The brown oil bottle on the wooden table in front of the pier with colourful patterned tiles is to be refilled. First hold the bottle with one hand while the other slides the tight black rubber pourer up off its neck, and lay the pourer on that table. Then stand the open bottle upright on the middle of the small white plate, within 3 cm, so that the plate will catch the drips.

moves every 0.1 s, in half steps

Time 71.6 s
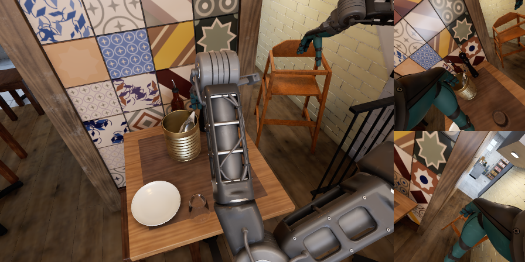C542 R603608469499600500471499596096t515488623i521606624m504606625r487607622e701568429 L503603376500600499529499404096t515512623i521394624m504394625r487393622e521612284

Rt500501500i500499500m500499500r500499500 Lt500499500i500501500m500501500r500501500
R496500491500496500500t500512501i500488501m500488500r500488500 L496496503500500496500t500492501i500509501m500506500r500507500
R491498475500490500500t500512501i500486501 L490490506501502489500t500485504i500509503m500507501r500508500
R483496456500484500500t500514500i500487500m500488500r500489500 L482484508505504482500t500493501i500506501m500505500r500504500
R478494445500478500500t500513500i500488500m500488500r500488500 L475480512506504476500i500503500m500504500r500505500
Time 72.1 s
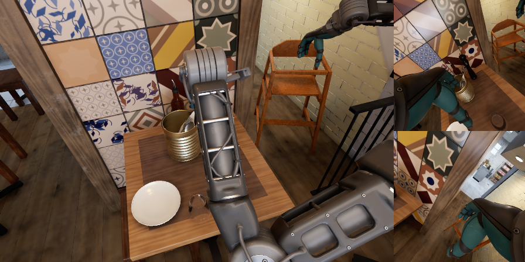C542 R601608463500600501463499593072t515504624i521589625m504592625r488593622e701568429 L500601377509600501527499404084t515502626i521405627m504401626r488400622e519610286

R471494432500472500500t500513500i500488500m500488500r500488500 L472480514506504472500t500502499i500498499m500504500
R467494423500468500500t500507500i500495500m500488500r500488500 L466480516507506467500i500494498m500503500r500503500
R466494416498466499500t500505500i500495500m500495500r500495500 L465486518509506464500t500500499
R466492413498464499500t500499500i500499500m500499500r500496500 L464492519509506464500t500499499i500495498
R466492413498464499500t501511499i500493499m500498499 L464502519509506464500i500494498
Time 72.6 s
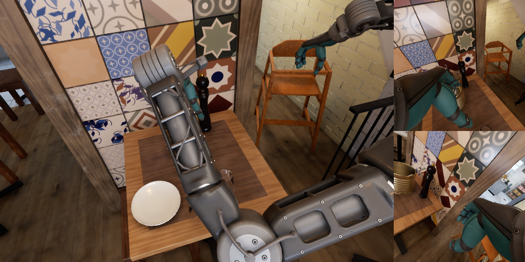C542 R592606442500600501437500578051t515513624i521579625m504580625r488579622e699568429 L493597382539592506521497402082t515502625i521405627m504404626r488404622e515603290

R466492413499464502500t500501500i500499500m500499500 L464510519509506464500t500484501i500502500m500506500
R466494413499466502500t501516498i500491499m500494499 L464520519509506464500t500501500i500496498m500501500
R466494413500464500500t499497500i500502500m500499500 L466526520509506464500t500504500m500499500e488470514
R466492413498466499500 L467534518508506465500t500508499
R467492418498468499500 L467540518507504467500
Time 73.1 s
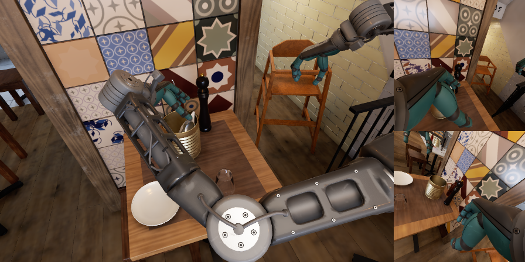C542 R583604419500600500416500555045t515517624i521577625m504577625r488578622e693567428 L485603387567573508514498401081t515501625i520406627m504405626r488404622e512596295

R471494427500470500500 L468544517507504470500i501495498
R475496436500474500500 L472542514506504472500
R479496447497478501500 L477538513505502478500t500488501i500497499m500503500
R483496456497482501500 L483532511503502481500t501471500i500507501m500508500
R489498474500488500500 L492522507502502488500t502460496i499515502m500511499
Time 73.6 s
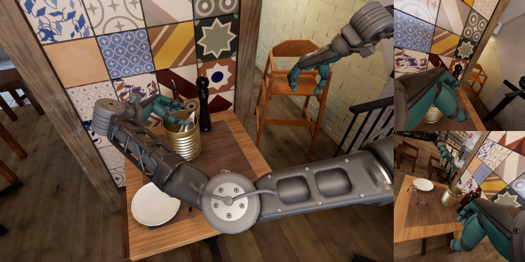C542 R577603405500600500407500536047t515516624i521578625m504578625r488578622e686567426 L480611390582556509511500401055t516482625i521412629m504411625r488404622e510597305

R495498488 Lt500513499i500492497m500496500
R499500497
L500500500
R500500500 L499500502
B503500501
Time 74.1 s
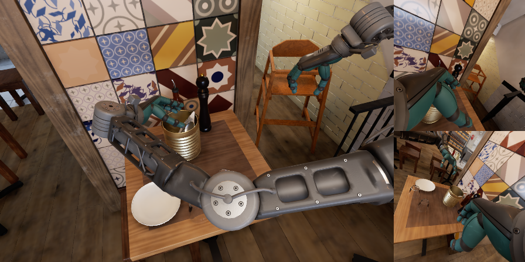C542 R577603404500600500407500535047t515516624i521578625m504578625r488578622e685567426 L480612390583556509511500401081t515501625i520405627m504405626r488404622e510598307

Lt500498500i501493498 B512500502
Lt500483501i501500500m500505500 B525500504
Lt501469499i500509501m500509499 B537499507
Lt501468497i499513501m500509499 B548498509
Lt500517499i500495497m500495500 B556498511
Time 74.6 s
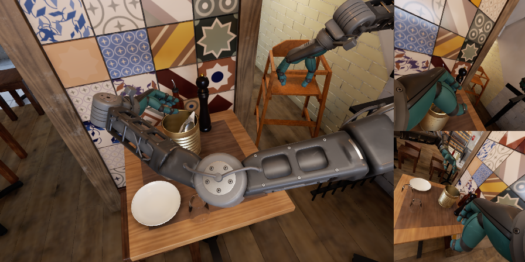C542 R571603418500600500406500533047t515516624i521578625m504578625r488578622e680567440 L474612403582556511513500401040t516471624i520418629m504414625r488404622e507598318

B562499512
Lt499526500 B566498512
B568496512
Lm500499500 B567495513
B563496512
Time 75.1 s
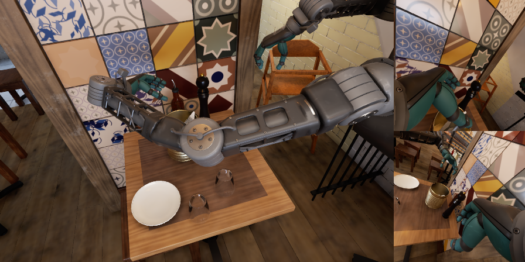C542 R558603449500600500404500529047t515516624i521578625m504578625r488578622e666567474 L461612429582556515518500402082t515502625i521405625m504405625r488404622e498598345

B556496511
B548496509
B538496507
B527497505
B515499503
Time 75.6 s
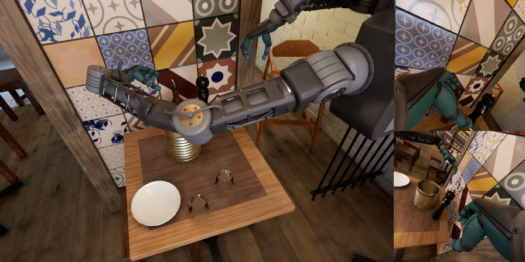C542 R550603467500600500404500526047t515516624i521578625m504578625r488578622e656567497 L454612444581556517520500402082t515502625i521405625m504405625r488404622e493598363

hold
hold
hold
hold
hold
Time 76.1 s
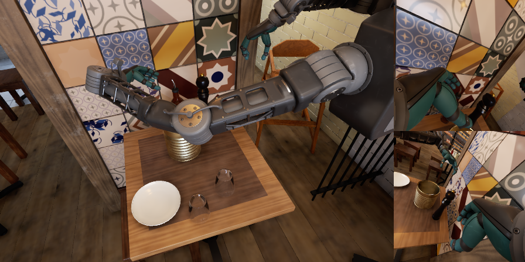C542 R549603466500600500404500526047t515516624i521578625m504578625r488578622e655567498 L454612444581556517521500402082t515502625i521405625m504405625r488404622e492598364

hold
hold
L501510519
L502522538
L506536556500502500500
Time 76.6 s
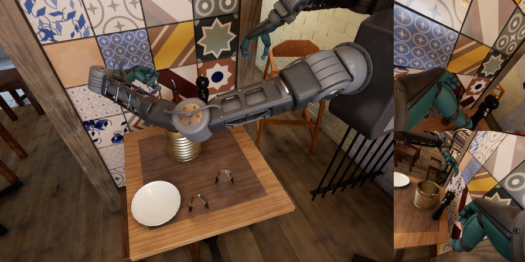C542 R549603466500600500404500526047t515516624i521578625m504578625r488578622e655567499 L454615449581556517520500402082t515502625i521405625m504405625r488404622e492599367

L509546562
L511560563500502500500
L514568558
L517568548
L517566536
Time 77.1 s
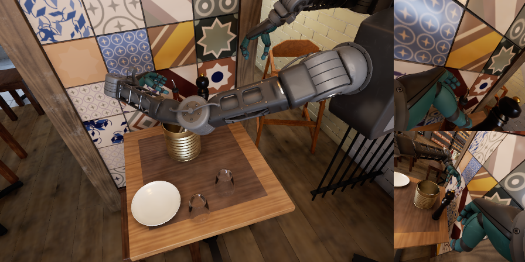C542 R549603467500600500404500526047t515516624i521578625m504578625r488578622e655567499 L457631463582556516519500402082t515502625i521405625m504405625r488404622e494606380

L514562528
L515560522
L517560519
L518562517
L517562514
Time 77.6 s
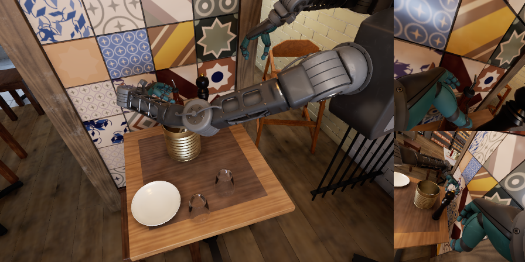C542 R549603466500600500404500526047t515516624i521578625m504578625r488578622e655567499 L462647469582556516519500402082t515502625i521405625m504405625r488404622e497612385

L518562512
L519558508499502502500
L517552507
L511540504500500500500
L508530502
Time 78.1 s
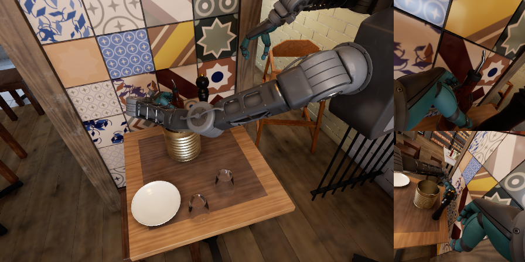C542 R549603467500600500404500526047t515516624i521578625m504578625r488578622e655567499 L466660470582556515519500402082t515502625i521405625m504405625r488404622e500617388

L504516502
hold
hold
hold
Lt500496500i500505500m500505500r500505500
hold
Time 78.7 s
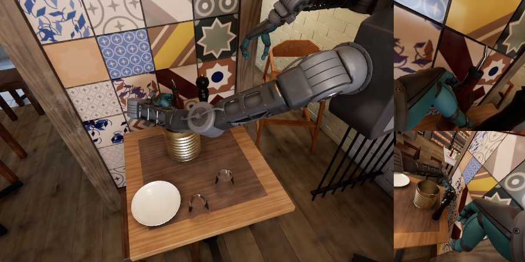C542 R549603466500600500404500526047t515516624i521578625m504578625r488578622e655567499 L466661470581556516519500402080t515501625i521406625m504406625r488405622e501618389

Lt500496500i500505500m500505500r500505500
Lt500496500i500506500m500505500r500505500
Lt500496500m500505500r500505500
Lt500496500i500505500m500505500r500505500
Lt500496500i500505500m500505500r500505500
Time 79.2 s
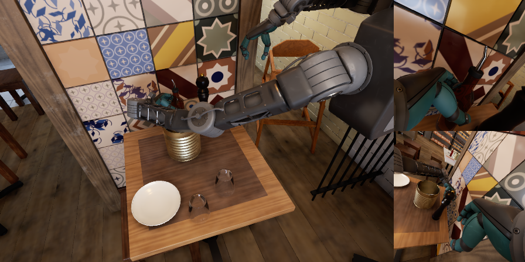C542 R549603466500600500404500526047t515516624i521578625m504578625r488578622e655567499 L466661470581556516519500402065t515494625i521415625m504415625r488414622e501618389

Lt500496500i500505500m500505500r500505500
Lt500496500i500505500m500505500r500505500
Lt500496500i500505500m500501500r500505500
Lt500496500i500505500r500505500
L501500498t500500499i501500500m500501500r499500500
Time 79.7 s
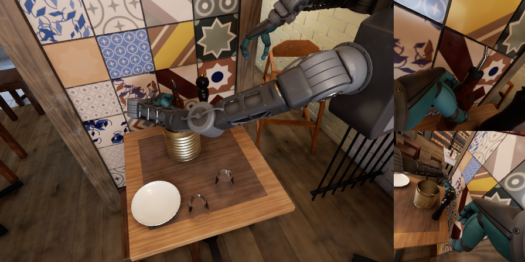C542 R549603467500600500404500526047t515516624i521578625m504578625r488578622e655567499 L466661471581556516519500402055t515490625i521422625m504418625r488420622e501618389

Lt501483498i500508499m500506499r500502500
Lt503466494i499518497m500511498r500505499
L500498500t504455487i499525493m500514496r501507499
L500484500r501507499
L500468500t504455485i499528492m500517496r501507499e491490479
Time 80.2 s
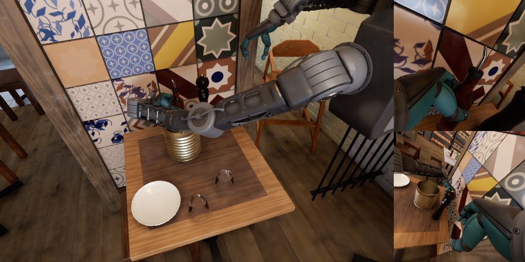C542 R549603466500600500404500526047t515516624i521578625m504578625r488578622e655567499 L466660470581556515519500402050t515487624i521423625m504420625r487421621e500618388

L497446501t504454485i499527493r501507499
L494430499i500527493
L496420500m501515496
L498420499
L499420497
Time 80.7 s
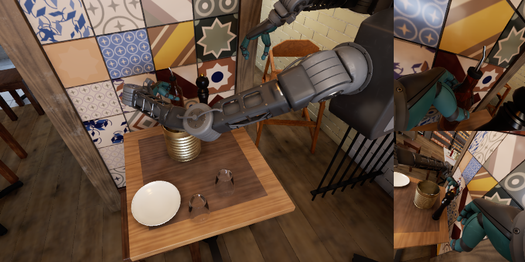C542 R549603466500600500404500526047t515516624i521578625m504578625r488578622e655567499 L466644470581556515519500402050t515488625i521424625m504421625r487422621e497613381

L500418496
L501414489
L501412482
L503410470e487464457
L506408460e489460446
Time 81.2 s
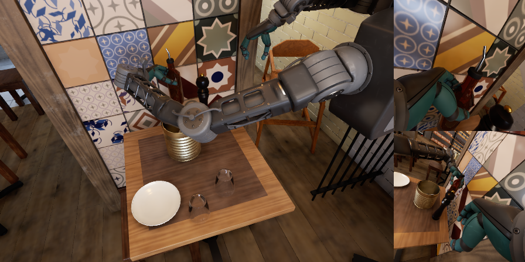C542 R549603467500600500404500526047t515516624i521578625m504578625r488578622e655567499 L467622466581556515519500402050t515488625i521424625m504421625r487422621e494607373

L514414446e493458430
L523426437e500464420
L532446438e509482425
L534466441e519518444
L538478443e528542454
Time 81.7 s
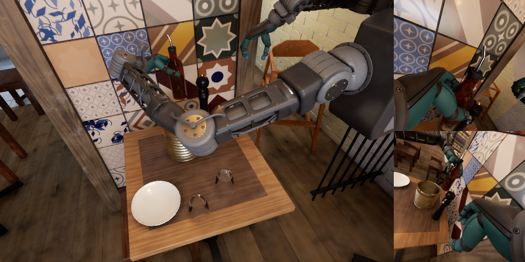C542 R549603466500600500404500526047t515516624i521578625m504578625r488578622e655567499 L473606452581556515519500402050t515488625i521424625m504421625r487422621e495602355

L551484437
L563490430
L577500435
L585510449
L589520462
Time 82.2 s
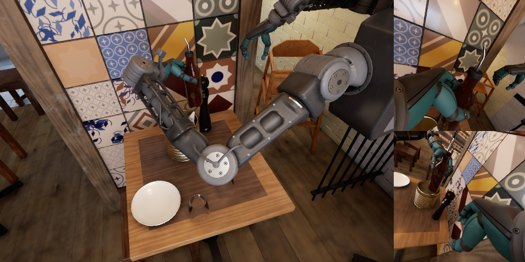C542 R549603466500600500404500526047t515516624i521578625m504578625r488578622e655567499 L491605436581556516519500402050t515488625i521424625m504421625r487422621e508618343

L590528469e566554463
L590538474e569546462
R498500495500498500500 L585546478e572542464
R494500481500492500500 L579556481e573540467
R487500461500486500500 L569564486e573534471
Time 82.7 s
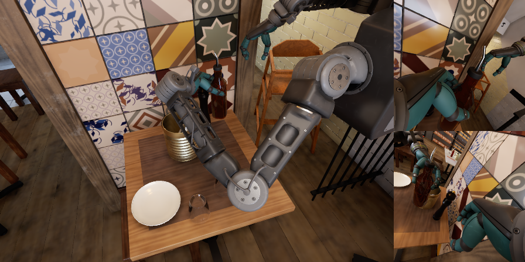C542 R549603465500600500403500524047t515516624i521578625m504578625r488578622e654567498 L514616429581556516519500402050t515488625i521424625m504421625r487422621e527631334

R482500442500478500500 L563572489500502500500e572528473
R479498427500472500500 L558576490e569522474
R474498415500468500500 L555578491500502500500
R471498407500466500500e456472472 L552574492500502500500
R473498408499466502500e461446467 L545564493500502500500
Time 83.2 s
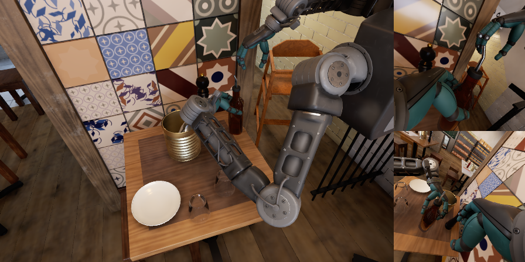C542 R543603445501600500400501499047t515516624i521578625m504578625r488578622e644565493 L530636426582556515518500402050t515488625i521424625m504421625r487422621e545637327

R475498416499468502500e465442465 L538554493
R478498428500472500500e469448465 L530542496
R481498439500476500500e473458467 L520528497
R485498453499482502500e479476475 L510514499
R489500466499486502500e484494484
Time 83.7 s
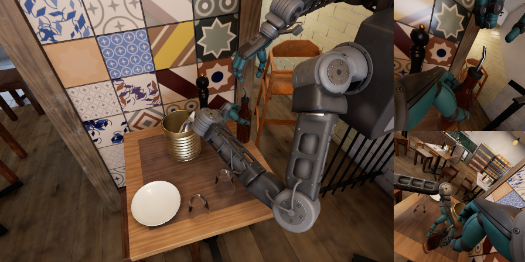C542 R538603427500600500403500476047t515516624i521578625m504578625r488578622e636554484 L537646425582556514517500401050t515488625i521424625m504421625r487422621e554638324

R493498483
hold
hold
R500504500
R498520499
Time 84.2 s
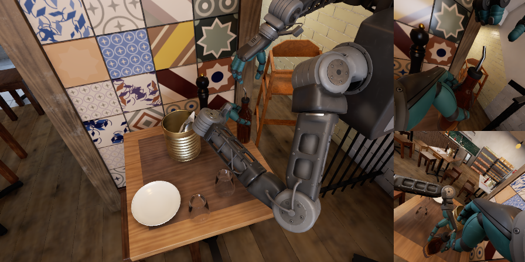C542 R537603425500600500404500473047t515516624i521578625m504578625r488578622e635554484 L537646425582556514517500401050t515488625i521424625m504421625r487422621e554638324

R497538496
R495556493
R495564493
R494562494
R494554494e488538500
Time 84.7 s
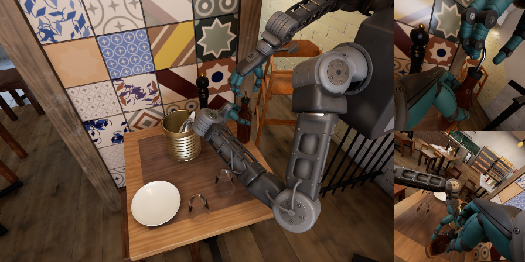C542 R536616424500600500404500473047t515516624i521578625m504578625r488578622e633559483 L537646425582556514517500401050t515488625i521424625m504421625r487422621e554638324

R496542495e491546504
R496532498e494538503
R498518499
hold
hold
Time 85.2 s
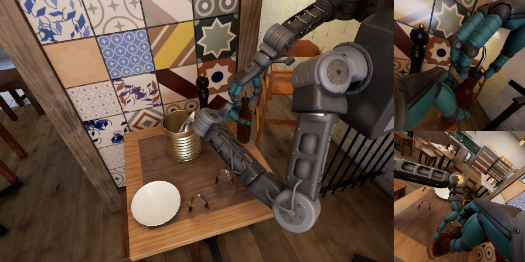C542 R535623423500600500404500473047t515516624i521578625m504578625r488578622e631566484 L537646425582556514517500401050t515488625i521424625m504421625r487422621e554638324

hold
R500502504t500505500i500496500m500496500r500495500e501510503
R502506505e503520506
Ri500496500m500496500r500495500
Rt500503500i500496500m500496500r500495500
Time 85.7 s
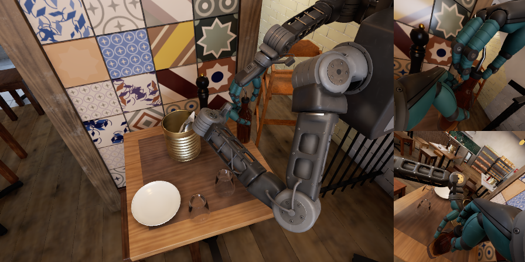C542 R536624424500600500404500473039t515520624i521574625m504574625r488573622e632568484 L537646425582556514517500401050t515488625i521424625m504421625r487422621e554637324

R499500502t500503500m500496500r500495500 Lt503453484i499526493
Rt500503500i500496500m500496500r500495500
Rt500503500i500497500m500496500r500494500
Rt500503500i500497500m500496500r500494500
Rt500503500i500497500m500496500r500494500
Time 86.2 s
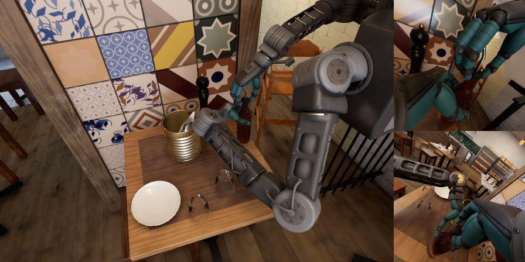C542 R536624424500600500404500473029t515524624i521569625m504567625r488564622e632568485 L537646425582556514517500401050t515488625i521424625m504421625r487422621e554637324

Rt500503500i500497500m500496500r500494500
Rt500503500i500497500m500496500r500494500
Rt500499500i500497500m500501500r500494500
Ri500497500m500501500r500494500
Ri500497500r500494500
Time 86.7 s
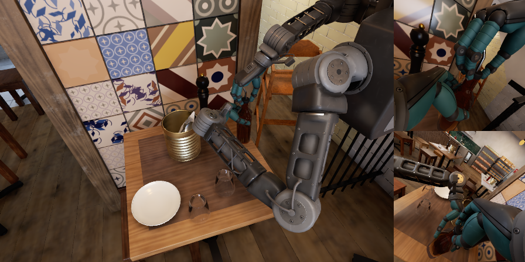C542 R536624424500600500404500473025t515525624i521564625m504566625r488555622e632568485 L537646425582556514517500401050t514488625i521424625m504421625r487422621e554637324

R500496500i500496500
R500492500t500501500i500501500r500500499
R500486500t501514497i500495498m500496499r500508499
R500482500t502522494i500490497m500494498r500508500
R499478502t502522493i499489496m500493497
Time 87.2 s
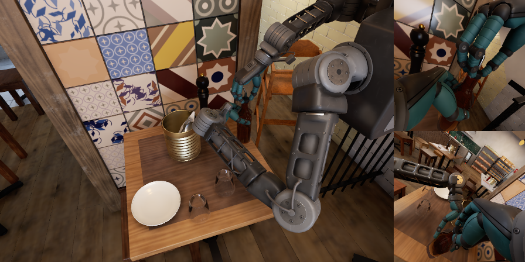C542 R536622424500600500404500473021t515528624i521562625m504566626r487558621e632567485 L537646425582556514517500401050t515487625i521424625m504421625r487422621e554637324

R498474499t502524492i499486495m500491496
R500476500t503527490i499483494m501489496
R500476500
R499478502t503530488i499481493m501487496r500498500
R500484500t503531487m500487495
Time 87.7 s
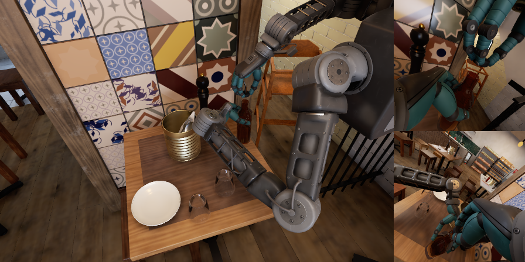C542 R536616424500600500404500473019t515530624i522561625m504565626r488559622e632565484 L537646425582556514517500401050t515487625i521424625m504421625r487422621e554637324

R498490499t503532487i498480493m500486495
R498496499t503533486i498480492
hold
Rt504534485i499479491m502486494
R500500504t504535484i499478490
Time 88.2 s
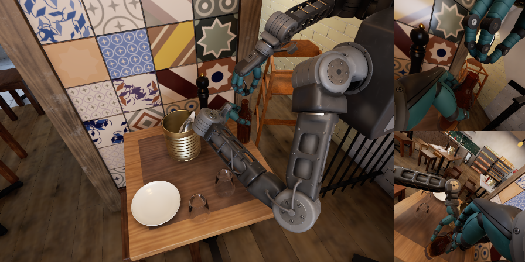C542 R535615424500600500404500473018t515530624i520562625m503565626r488557622e632564484 L537646425582556514517500401050t515487625i521424625m504421625r487422621e554637324

R496502520t504536483
R492504539500504500500t504537483i501477490 L496498498
R486510559498508499500i502476490m501486494 L489498492500496500500
R484520571500510500500t503538481i503475489m501485493 L476498482500490500500
R484542575500512500500t503539481 L462500470500484500500
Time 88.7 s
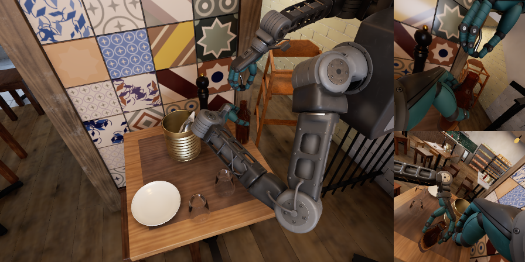C542 R533617435500600500403500477018t516530624i518562625m503564625r488557622e635566487 L534646423581556517520500402050t515487625i521424625m504421625r487422621e555637324

R485562574500514500500 L450500459500480500500
R486580563500514500500t503539481m501484493e509564512 L436502447500474500500
R490592552500514500500e507578508 L424502438500468500500e519496490
R492600539500514500500t506538481i497482492m503476490r501493497e506590501 L418502433500464500500e532492488
R493598537502514501500e509594496 L417502432500464500500
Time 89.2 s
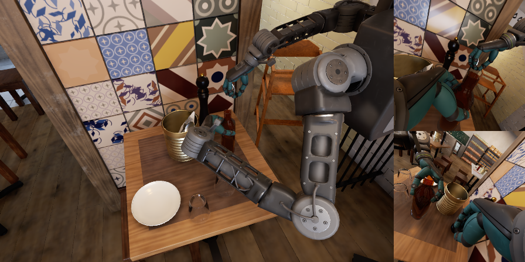C542 R530638450500600499401500489014t512533623i523555624m503568627r488557621e637583489 L517647410574556536544500410050t515487625i521424625m504421625r487422621e563636320

R492600535502512501500e506588489 L417502432500464500500
R494604531502510501500t508538481m499475489r500496499e509588484 L417504432500464500500
R495604522500508500500t510538481m498474488r500497499e507584479 L417502432500464500500
R498604512500506500500e504568477 L418502430500464500500
R497600505e502564471 L418502430500464500500
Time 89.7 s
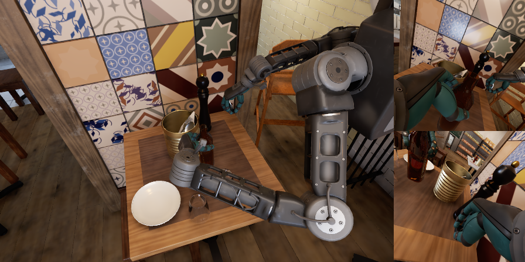C542 R529665457501600499400500498012t516534623i523556624m499567627r488550618e639604485 L495648393559556559571500429050t515487625i521424625m504421625r487422621e566635319

R498592504t504530486i496483492m506477489r500505503e504564468 L418502433500464500500
R500580500t501524490i497484493m507479490r499507504e502552471 L423502437500466500500
R498566499t501526489i498481492m505478489e499534477 L431500442498468499500
R498552499t501527488r499507503 L440500451499472502500
R500540500t503529487i497485493m502476488r500503502 L448500458499478502500
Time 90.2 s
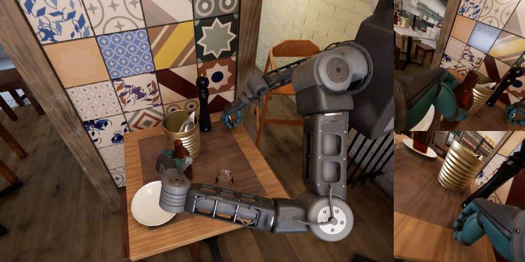C542 R529684458500600500400500498013t515534624i523556624m501567627r487552620e639616478 L475649378539556573588500453050t515487625i521424625m504421625r487422621e565634318

R500528500t504530487i497485493 L459500466500482500500
R499518502 L470498477500486500500
Rt503534483i497482491m504476488r499507503 L483500486
Rt503538480i497480490m505476488
Ri499481491r500501500 L500498500
